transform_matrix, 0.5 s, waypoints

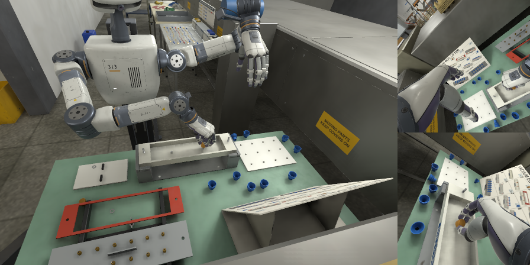R 416 288 114, 0 -1 -100, 34 94 -1, 13, tips 15 33 124, 24 61 125, 6 61 124, -10 43 56, -22 42 51. L 401 422 401, 0 0 -100, -100 0 0, 96, tips 15 12 123, 21 -106 124, 4 -106 125, -13 -107 122, -28 -104 102. Base. Camera 990 97 690, -73 21 -65, 24 97 5
right matrix: -0.940 0.341 -0.004 0.416 0.341 0.940 -0.008 0.288 0.001 -0.008 -1.000 0.114; gripper: 0.013; thumb: 0.015 0.033 0.124; index: 0.024 0.061 0.125; middle: 0.006 0.061 0.124; ring: -0.010 0.043 0.056; little: -0.022 0.042 0.051
left matrix: -0.001 -1.000 0.000 0.401 -1.000 0.001 -0.001 0.422 0.001 0.000 -1.000 0.401; gripper: 0.096; thumb: 0.015 0.012 0.123; index: 0.021 -0.106 0.124; middle: 0.004 -0.106 0.125; ring: -0.013 -0.107 0.122; little: -0.028 -0.104 0.102
base: 0.000 0.000 0.000

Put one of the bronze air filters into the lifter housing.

right matrix: -0.940 0.341 -0.004 0.418 0.341 0.940 -0.008 0.290 0.001 -0.009 -1.000 0.103; gripper: 0.000; thumb: 0.017 0.050 0.118; index: 0.021 0.050 0.121; middle: 0.006 0.054 0.122; ring: -0.010 0.044 0.055; little: -0.021 0.041 0.052
